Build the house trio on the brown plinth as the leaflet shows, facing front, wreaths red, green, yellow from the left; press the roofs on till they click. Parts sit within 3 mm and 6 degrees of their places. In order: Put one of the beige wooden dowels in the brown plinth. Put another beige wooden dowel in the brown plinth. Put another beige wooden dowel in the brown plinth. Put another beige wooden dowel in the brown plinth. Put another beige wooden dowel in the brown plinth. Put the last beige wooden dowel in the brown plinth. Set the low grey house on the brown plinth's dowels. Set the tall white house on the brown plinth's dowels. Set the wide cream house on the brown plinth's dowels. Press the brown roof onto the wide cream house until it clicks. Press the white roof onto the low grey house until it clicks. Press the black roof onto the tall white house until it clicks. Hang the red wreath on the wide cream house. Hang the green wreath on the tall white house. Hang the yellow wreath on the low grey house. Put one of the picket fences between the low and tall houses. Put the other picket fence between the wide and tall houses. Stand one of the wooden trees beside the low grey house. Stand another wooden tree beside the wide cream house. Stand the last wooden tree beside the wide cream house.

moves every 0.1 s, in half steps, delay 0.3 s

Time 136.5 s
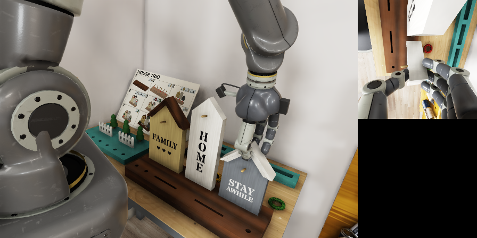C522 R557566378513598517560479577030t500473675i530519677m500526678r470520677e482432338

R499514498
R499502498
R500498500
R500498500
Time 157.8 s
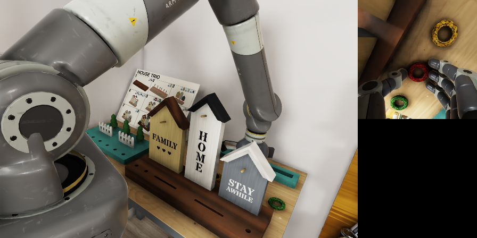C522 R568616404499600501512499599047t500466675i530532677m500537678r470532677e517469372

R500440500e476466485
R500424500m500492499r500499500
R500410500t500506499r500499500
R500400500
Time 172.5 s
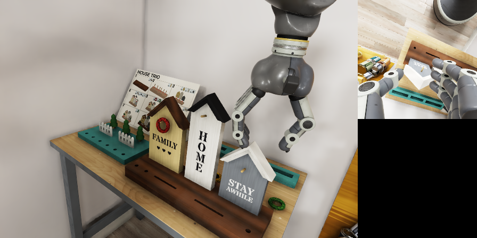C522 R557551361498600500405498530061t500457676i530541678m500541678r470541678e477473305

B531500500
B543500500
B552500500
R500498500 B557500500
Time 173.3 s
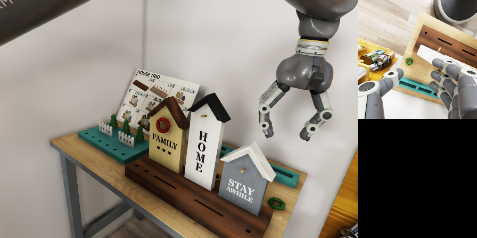C522 R581551380499600500405499530061t500457676i530541678m500541678r470541678e501473324

B513500500
hold
hold
hold
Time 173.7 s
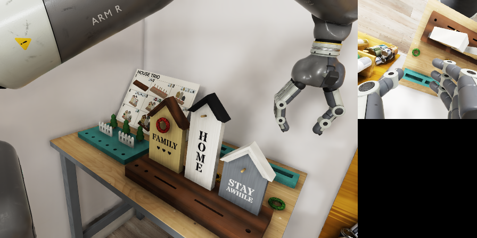C522 R591551389498600500405498530061t500457676i530541678m500541678r470541678e511473332

R501502502
hold
hold
R500508500
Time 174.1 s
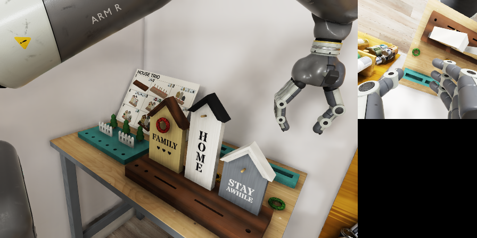C522 R591551388499600500405499530061t500457676i530541678m500541678r470541678e511473332

R500520500
R500534500
R502550499
R502570499
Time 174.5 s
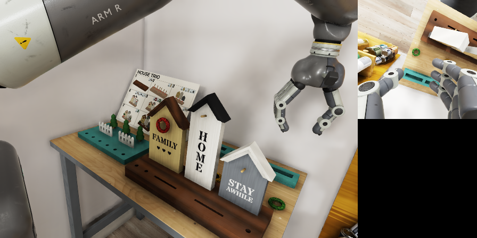C522 R591552388499600500405499530061t500457676i530541678m500541678r470541678e511474332

R503584500
R501592502
R500596500
R500598500
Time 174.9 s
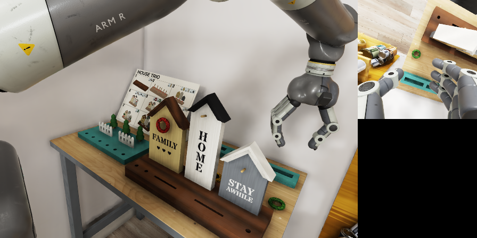C522 R591567388498600500405498530061t500457676i530541678m500541678r470541678e514478332

R499598498
R499594498
R502588499
R500574500
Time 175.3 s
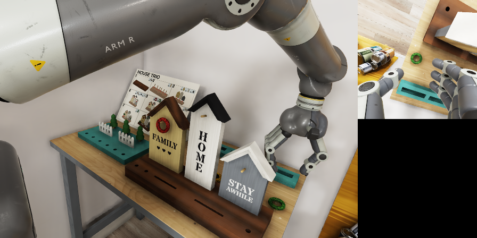C522 R591589388498600500405498530061t500457676i530541678m500541678r470541678e518486333

R500558500
R500536500
R499522498
R500510500
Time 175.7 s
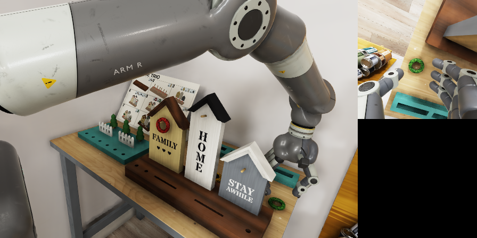C522 R591605388498600500405498530061t500457676i530541678m500541678r470541678e521494334

hold
hold
hold
R500500500500504500500
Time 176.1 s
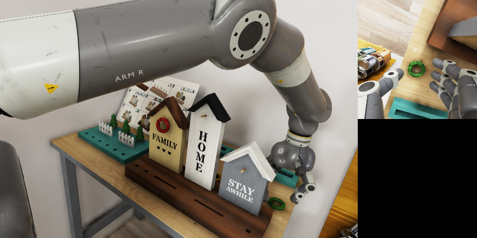C522 R591609388499600500405499530061t500457676i530541678m500541678r470541678e521496334

R500502503502508499500
R499506506502512499500
R500508507499516498500
R500510507499514498500
R499514506500510500500
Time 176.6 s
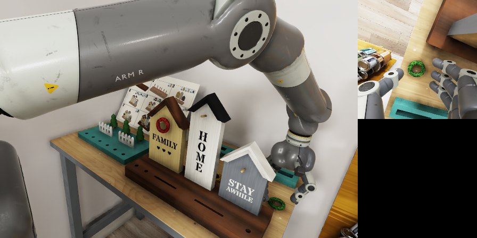C522 R591609388499600501406499534061t500457676i530541678m500541678r470541678e521496334

R500524500
R500532500500502500500
R501530502
R500522500
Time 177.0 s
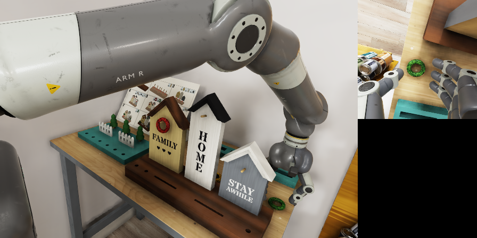C522 R591612390499600500410499543061t500457676i530541678m500541678r470541678e521499336

R500512500
hold
Rt500508500i500492500m500492500r500492500
Rt500511500i500489500m500488500r500488500
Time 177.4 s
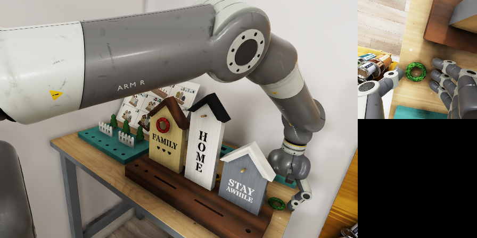C522 R591616390500600501410500543061t500457676i530541678m500541678r470541678e522501337

Rt500507500i500494500m500493500r500493500
Ri500499500m500499500r500499500
Rt500508499i500499500m500498500r500499500
Rt500510498i500497500m500497500r500498500
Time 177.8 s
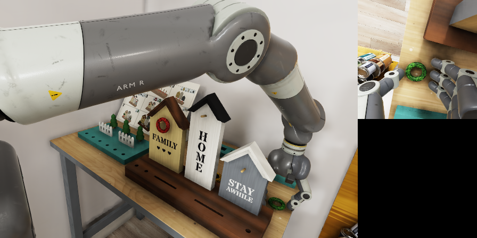C522 R592616390500600500410500543051t500461676i530534678m500535678r470534678e522501337

hold
Ri500496500m500495500r500497500
Rm500496500
hold
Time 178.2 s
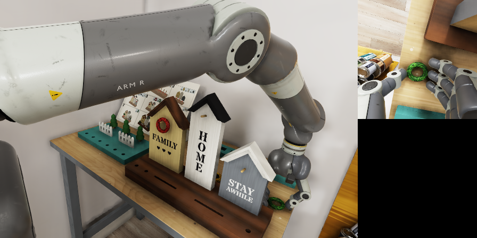C522 R592616390500600500410500543047t500465676i530532677m500535678r470532678e522501337

hold
R497504500t500508499m500495500r500499500
R497494500
R497480500
R500464500i500499500m500490498r500498500
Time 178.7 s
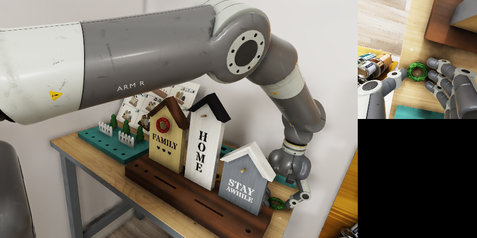C522 R592616390500600500410500543046t500465675i530529677m500535678r470530678e522501337

R500446500
R499432498
R499414498
R500402500
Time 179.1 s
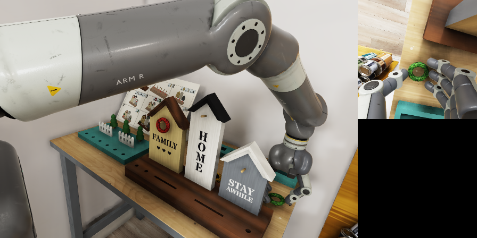C522 R591609390500600501410500543046t500467676i530529677m500537679r470528678e521496336

R500398500
R500398500
R500396500
R500396500
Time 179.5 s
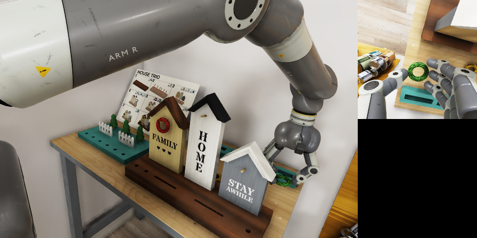C522 R591586390500600501410500543046t500467676i530529677m500536679r470528678e517485334

R500400500
R500408500
R500422500
R500436500
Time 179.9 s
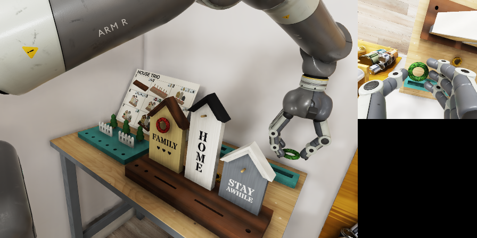C522 R591566390500600501410500543046t500467676i530528677m500536679r470528678e513476333

R498460501
R500476500
hold
R500496500
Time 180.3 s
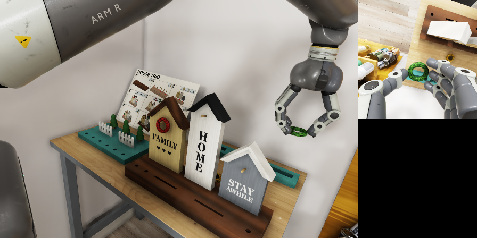C522 R591551390500600501410500543046t500467676i530528677m500536679r470528678e511474333

hold
hold
Ri500499500m500489498
B492500500
B478500500
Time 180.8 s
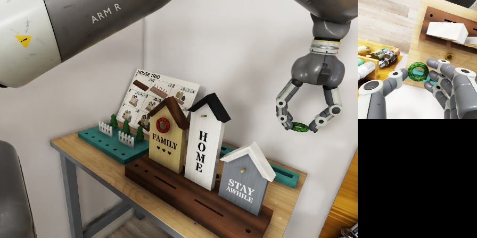C522 R591550390500600500410500543046t500467676i530528677m500536679r470528678e510474333

B464500500
B453500500
B446500500
B443500500
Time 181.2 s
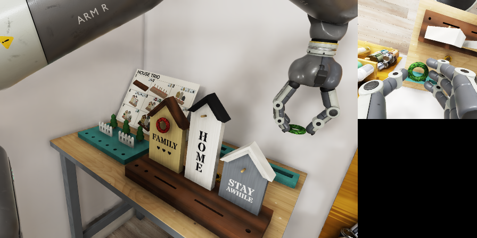C522 R582550383500600500410499543046t500467676i530528677m500536679r470528678e504474328

R500500500 B445500500
B451500500
B461500500
B475500499
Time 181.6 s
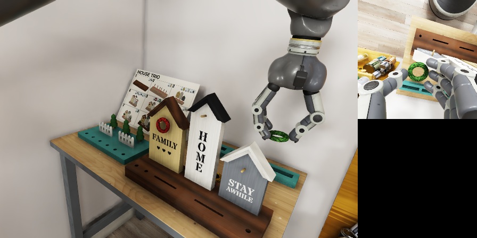C522 R565550369500600500410500543046t500467676i530528677m500536679r470528678e485474313

B489500499
hold
hold
hold
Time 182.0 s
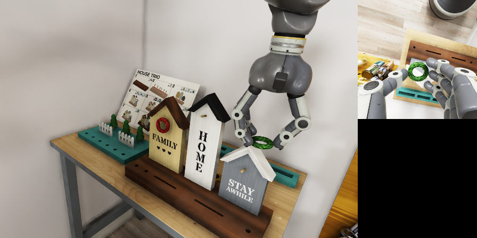C522 R556550362500600501410500543046t500467676i530528677m500536679r470528678e475474306

hold
R497500502502500499500
R491500505505500496500
R482500506508498491500
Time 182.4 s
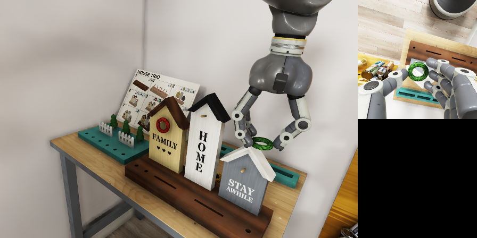C522 R556550362500600500410500543046t500467676i530528677m500536679r470528678e476474306

R473498508512498486500
R464498512517498479500m500488497
R457500513520498477500
R450500513522498476500
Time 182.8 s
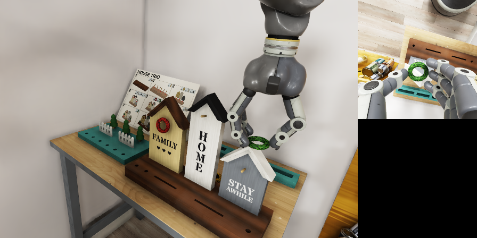C522 R553550363506600506409503542046t500467676i530528677m500536679r470528678e471465301

R450500513522500473500
R453500514522500473500
R454500513522498473500
R456502511524496472500
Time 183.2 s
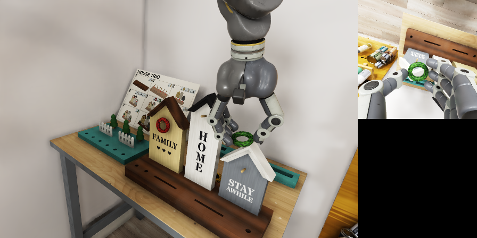C522 R544551367525595521411514543046t500467676i530528677m500536678r470528678e457449291

R459502512525496473500
R461502512526496475500
R463504514525496476500
R462506516526494478500
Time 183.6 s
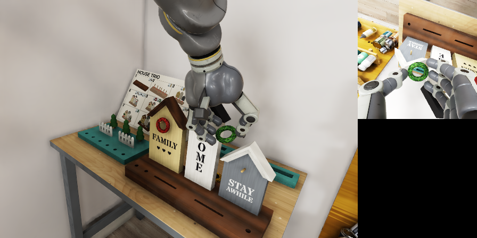C522 R534551370543582538414524545046t500467676i530528677m500536678r470528678e445440287

R465504520527492477500
R469504519529492478500
R470504520529492478500
R473506521529492478500
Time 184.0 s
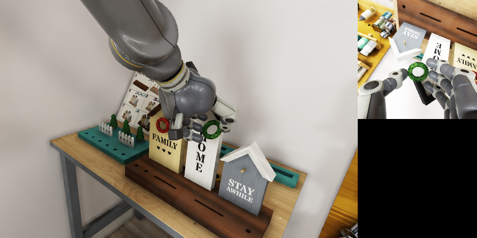C522 R526551374554564554417530547046t500467676i530528677m500536678r470528678e437437289

R477508523529490478500
R483510523528490481500
R490510523527492482500
R496508521522494483500
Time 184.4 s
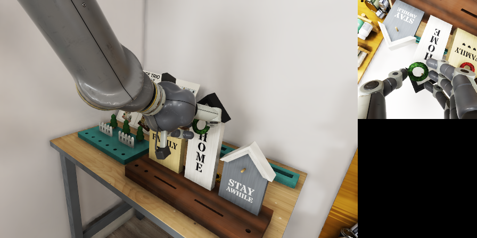C522 R520552379558542569419533548046t500467676i530528677m500536678r470528678e441440293

R501506517519494485500
R504504512514496489500
R505504506507498492500
R502502503504500495500
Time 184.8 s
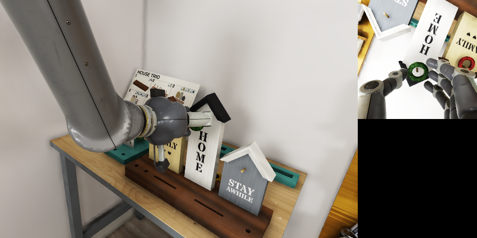C522 R519553383558523578420534550046t500467676i530528677m500536678r470528678e452447297

R501500502
hold
hold
R504498509
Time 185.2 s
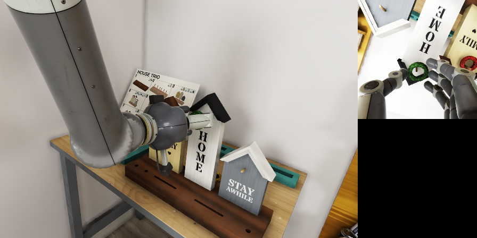C522 R519553384559518579421535551046t500467676i530528677m500536678r470528678e456450298

R509500515t500505499m500491498
R513504520t500504499i500501500m500492498r500501500
R516506521m500493499
R515506519t500503499
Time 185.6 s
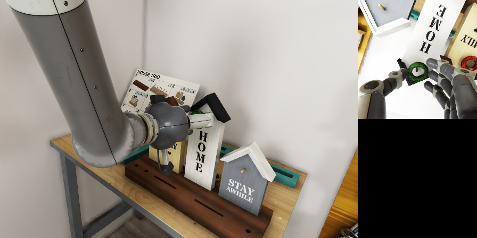C522 R520553386559518579421535551046t500466676i530528677m500536678r470528678e456450299

R508508514i500501500r500501500
R506506508m500493499
R502504503t500503500m500494499r500501500
R500504500i500501500
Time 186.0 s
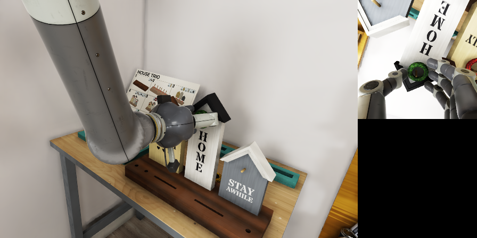C522 R523555390559518579421535551047t500466676i530528677m500536679r470529678e458453302

hold
hold
Rt500503499
Rt500499500i500502501m500501501r500502501
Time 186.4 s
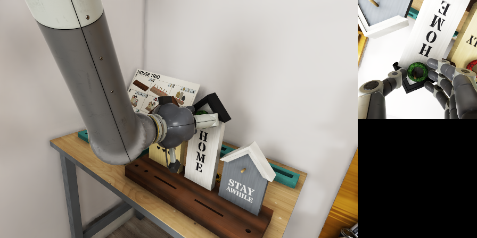C522 R524555390559518579421535551042t500467676i530529677m500532678r470529678e459454302

Rt500492500i500507501m500507501r500508501
Rt500491500m500507500r500507500
Rt500494500m500505500
hold
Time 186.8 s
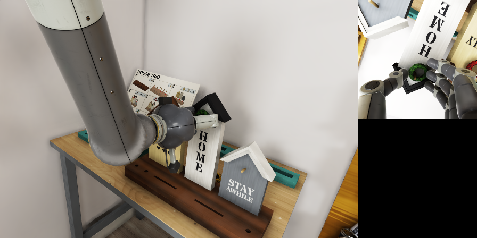C522 R524555390559518579421535551042t500467676i530532678m500532678r470531678e459454302

hold
hold
hold
hold
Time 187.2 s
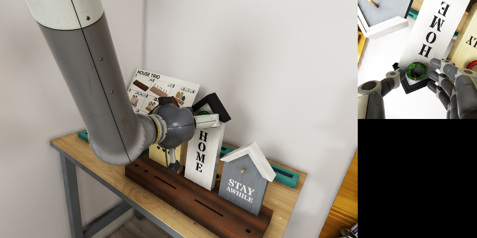C522 R524555390559518579421535551053t500461676i530536678m500537678r470536678e459454302

R500498500
hold
R498498497
R495500494
R494498489
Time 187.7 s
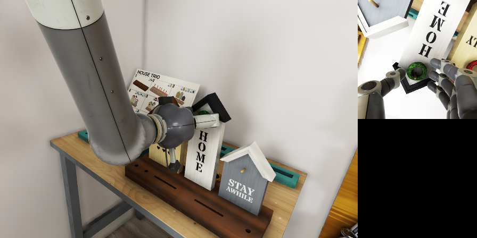C522 R524555390559518579421535551053t500461676i530536678m500537678r470536678e458453302

R491496485
R490496487
hold
hold
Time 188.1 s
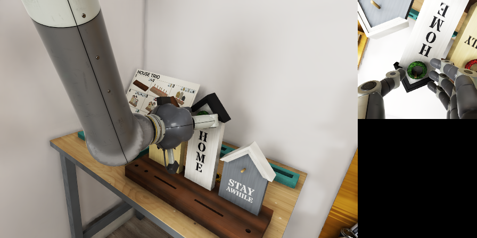C522 R522555388559518579421535551053t500461676i530536678m500537678r470536678e458452301

hold
R500500500502500503500
R500500500504500505500
R500500500505502506500
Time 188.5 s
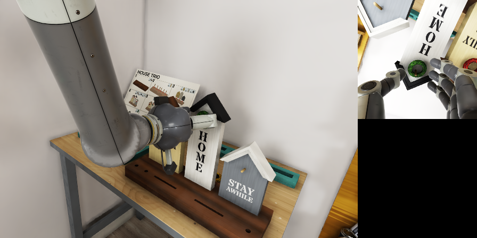C522 R522555388559518579421535551053t500461676i530536678m500537678r470536678e457452301

R497500500507502510500
R497500500509502511500
R500500500509502511500
R500500500509504511500e510504490
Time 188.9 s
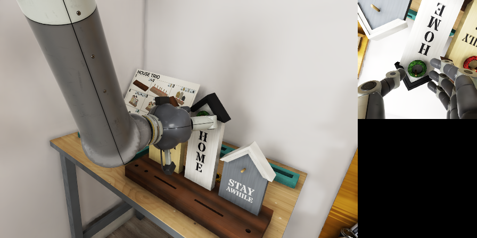C522 R521555388559518579420529553053t500461676i530536678m500537678r470536678e458452300

R499500498507504510500
R499500498507502510500
R498500501509502511500
R498500501509502511500
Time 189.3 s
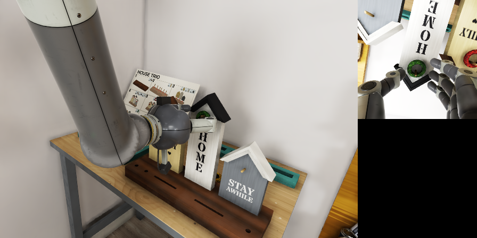C522 R521555387560518578420519557053t500461676i530536678m500537678r470536678e459452298

R499500498509502511500
R499500498509502511500
R500500500507502510500
R498500501506502508500
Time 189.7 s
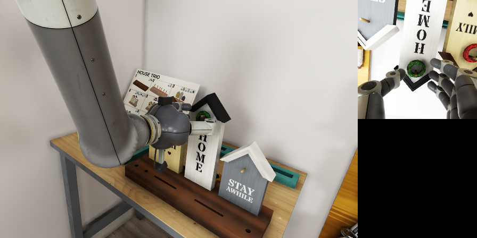C522 R521555388559518579420508559053t500461676i530536678m500537678r470536678e460453297

R500500500505502504500
hold
hold
hold
